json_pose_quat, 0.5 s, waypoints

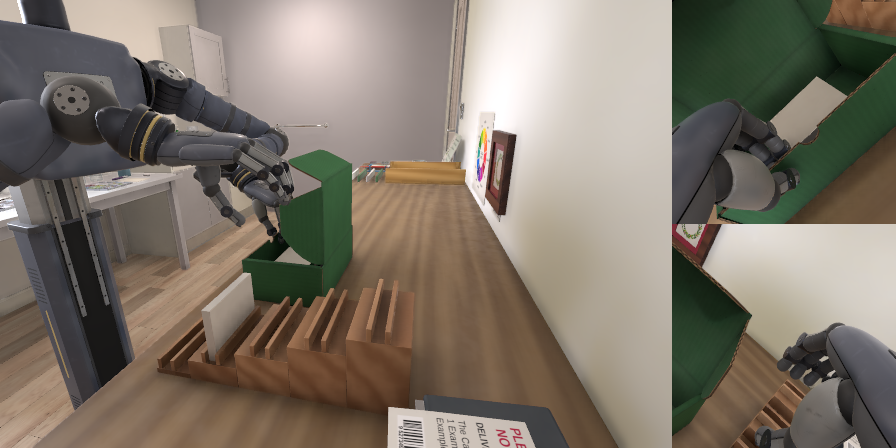R 576 -78 210, 33 31 -89, 77 47 44, 56, tips 15 11 124, 21 82 126, 4 83 125, -13 83 121, -28 85 109. L 447 142 66, 20 -2 -98, -98 7 -20, 0, tips 16 -43 123, 20 -57 124, 3 -53 125, -12 -51 121, -27 -53 108. Camera 859 -444 327, -40 86 -31, 91 41 -2
{"right": {"position": [0.576, -0.078, 0.210], "rotation": [0.070, 0.467, 0.854, 0.221], "gripper": 0.056, "thumb": [0.015, 0.011, 0.124], "index": [0.021, 0.082, 0.126], "middle": [0.004, 0.083, 0.125], "ring": [-0.013, 0.083, 0.121], "little": [-0.028, 0.085, 0.109]}, "left": {"position": [0.447, 0.142, 0.066], "rotation": [0.068, -0.679, 0.727, -0.078], "gripper": 0.000, "thumb": [0.016, -0.043, 0.123], "index": [0.020, -0.057, 0.124], "middle": [0.003, -0.053, 0.125], "ring": [-0.012, -0.051, 0.121], "little": [-0.027, -0.053, 0.108]}}

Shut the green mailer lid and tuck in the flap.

{"right": {"gripper": 0.057, "little": [-0.027, 0.085, 0.109]}, "left": {"position": [0.446, 0.142, 0.066], "rotation": [0.068, -0.683, 0.723, -0.077], "thumb": [0.017, -0.067, 0.111], "index": [0.020, -0.043, 0.118], "middle": [0.004, -0.045, 0.120], "ring": [-0.012, -0.048, 0.120]}}
